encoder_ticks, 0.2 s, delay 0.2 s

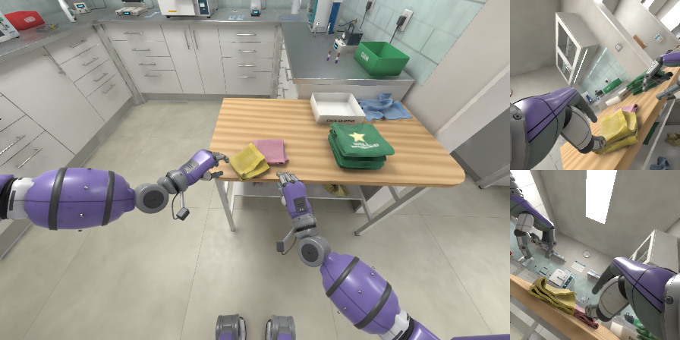R joints 18 28 -36 104 64 32 -47, 479 -80 854, 88 24 -41, 39 11 91, 12, tips 15 27 124, 16 66 125, 6 43 74, -10 40 66. L joints 101 57 -122 110 -72 -35 144, 513 104 881, 53 -44 -72, -55 47 -69, 17, tips 15 -24 124, 15 -70 126, 6 -43 74, -10 -40 66. Torso joints 434. Base. Head 0 52. Camera 161 0 1310, 62 0 -78, 0 -100 0
2248,2363,1637,3231,2772,2412,1510,12,15,27,124,16,66,125,6,43,74,-10,40,66,3194,2697,665,3303,1232,1645,3689,17,15,-24,124,15,-70,126,6,-43,74,-10,-40,66,434,0,0,2048,2047,2636

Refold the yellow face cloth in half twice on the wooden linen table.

2271,2331,1647,3217,2791,2368,1480,12,15,27,124,15,65,125,6,43,74,-10,41,66,3217,2680,668,3289,1303,1686,3655,10,15,-28,124,15,-66,125,6,-43,74,-10,-40,66,434,0,0,2048,2047,2636
